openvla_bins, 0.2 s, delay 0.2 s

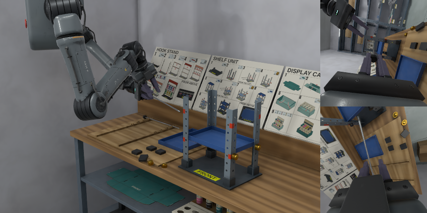R -28 -63 1836, 41 80 45, -79 55 -26, 30. L -49 -55 1998, 47 27 -84, -1 95 30, 19. Base. Camera 754, -1 -96 -28

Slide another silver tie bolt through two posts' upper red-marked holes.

128 128 128 128 128 128 81 150 102 146 136 120 132 0 128 128 128
